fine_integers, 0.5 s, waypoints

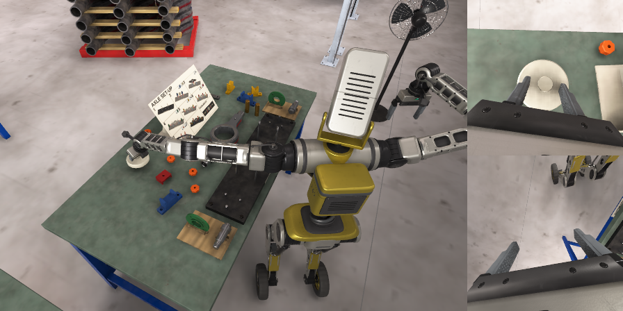R 278 -373 1158, 0 0 -100, 0 100 0, 110. L 344 822 895, 36 38 -85, 72 -69 0, 58. Base. Camera -629 397 1933, 67 -4 -74, -5 -100 1
27832,-37277,115751,-16,31416,4,11000,34351,82157,89471,-26006,-11149,-7406,5769,0,0,0

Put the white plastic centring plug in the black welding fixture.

27721,-37372,115725,-20,31415,1,11000,34365,82149,89470,-26020,-11231,-7294,1717,-8,-4,2
